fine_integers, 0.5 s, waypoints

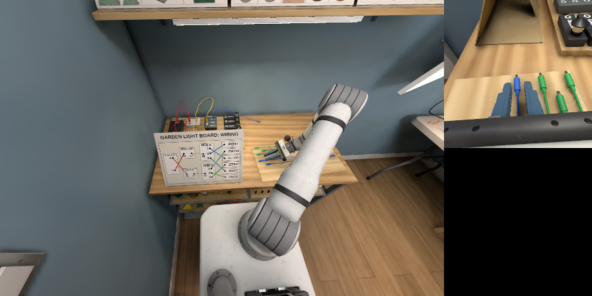R 450 -152 43, -6 84 -53, 100 7 0, 19. Base. Camera -3 145 772, 59 -4 -80, -7 -100 0
44974,-15172,4270,-15416,-16612,-8534,1864,0,0,0

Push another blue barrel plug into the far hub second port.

44724,-13148,2070,-15423,-16613,-8542,1864,3,-3,1
